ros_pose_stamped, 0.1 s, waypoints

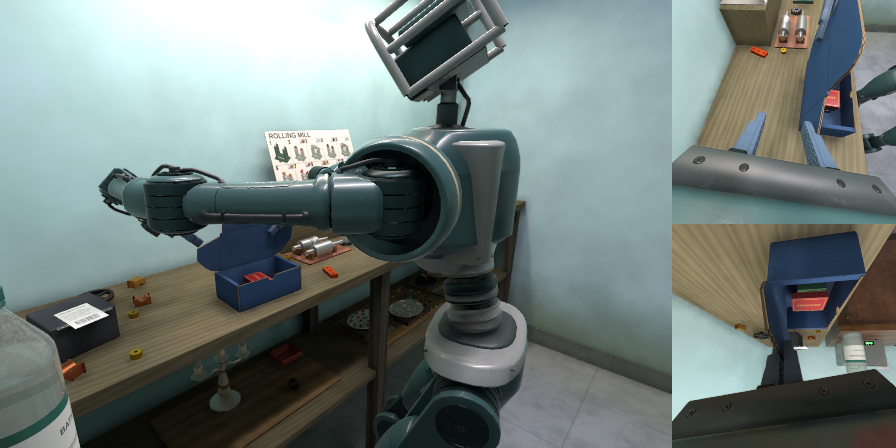R 494 -69 156, 36 69 -63, -93 31 -20, 2. L 602 109 170, -8 -71 -69, -93 31 -20, 50. Base. Camera -123 724 449, 45 -85 -27, -88 -47 0
right_pose: {position: {x: 0.4937, y: -0.0692, z: 0.1561}, orientation: {x: -0.563, y: 0.705, z: 0.173, w: 0.394}}
right_gripper: {position: 0.0024}
left_pose: {position: {x: 0.6019, y: 0.1094, z: 0.1698}, orientation: {x: 0.507, y: -0.768, z: 0.299, w: 0.251}}
left_gripper: {position: 0.0500}
base: {forward: 0.0000, left: 0.0000, turn_left: 0.000}

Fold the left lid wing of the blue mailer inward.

right_pose: {position: {x: 0.4946, y: -0.0694, z: 0.1556}, orientation: {x: -0.563, y: 0.707, z: 0.170, w: 0.392}}
right_gripper: {position: 0.0000}
left_pose: {position: {x: 0.5771, y: 0.1047, z: 0.1499}, orientation: {x: 0.508, y: -0.769, z: 0.299, w: 0.248}}
base: {forward: -0.0003, left: 0.0000, turn_left: 0.000}
